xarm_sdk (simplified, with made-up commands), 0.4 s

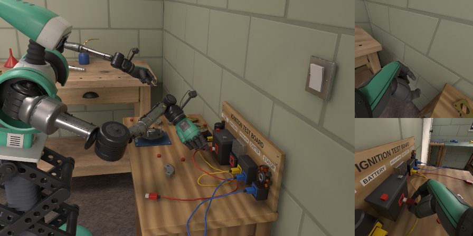R 671 -184 53, 61 -4 -79, 1 -100 6, 5, tips 18 33 124, 15 61 125, 7 45 62, -10 43 56, -22 42 51. L 560 410 142, 61 -36 -71, -50 -86 0, 15, tips 14 -26 124, 15 -68 125, 7 -43 74, -10 -41 66, -22 -39 60. Base. Camera 311 -1246 598, 21 91 -36, 98 -21 3
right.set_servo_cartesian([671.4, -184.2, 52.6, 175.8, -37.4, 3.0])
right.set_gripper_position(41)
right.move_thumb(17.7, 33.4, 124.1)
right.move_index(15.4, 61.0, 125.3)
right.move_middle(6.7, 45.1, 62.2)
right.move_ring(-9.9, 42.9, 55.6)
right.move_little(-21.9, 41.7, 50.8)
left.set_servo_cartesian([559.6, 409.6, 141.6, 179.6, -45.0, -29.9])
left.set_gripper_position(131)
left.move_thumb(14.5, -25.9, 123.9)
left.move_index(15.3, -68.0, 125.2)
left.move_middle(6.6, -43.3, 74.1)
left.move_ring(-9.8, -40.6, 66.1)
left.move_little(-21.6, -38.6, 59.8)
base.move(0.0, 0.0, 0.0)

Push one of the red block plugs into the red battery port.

right.set_servo_cartesian([681.1, -184.3, 52.5, 175.8, -37.4, 3.0])
right.set_gripper_position(0)
right.move_thumb(16.7, 45.4, 120.1)
right.move_index(17.4, 48.5, 121.1)
right.move_middle(6.6, 45.1, 62.1)
right.move_ring(-10.0, 43.1, 55.2)
right.move_little(-21.5, 41.7, 50.8)
left.set_servo_cartesian([559.6, 409.5, 141.6, 179.6, -45.0, -29.9])
left.set_gripper_position(134)
left.move_thumb(13.7, -25.8, 123.8)
left.move_index(15.2, -67.7, 125.1)
left.move_middle(6.5, -43.6, 73.7)
left.move_little(-21.4, -38.6, 59.9)
base.move(0.1, 0.0, 0.0)
